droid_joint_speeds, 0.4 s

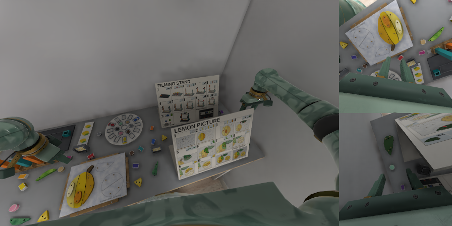R joints 54 55 -49 66 106 -116 36, 465 -502 173, -13 -2 -99, -10 99 -1, 58. L joints 72 84 -91 121 102 -86 33, 326 398 191, -1 0 -100, 52 85 -1, 27. Torso joints 435. Base. Head -8 50. Camera 113 -11 668, 64 -9 -77, -14 -99 0

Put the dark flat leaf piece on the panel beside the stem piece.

[-0.37, 0.00, 0.04, -0.08, -0.29, 0.52, -0.34, 0.48, 0.00, 0.00, 0.00, 0.00, 0.00, 0.00, 0.00, 0.75, 0.000, 0.000, 0.000, 0.000, 0.00, 0.00]
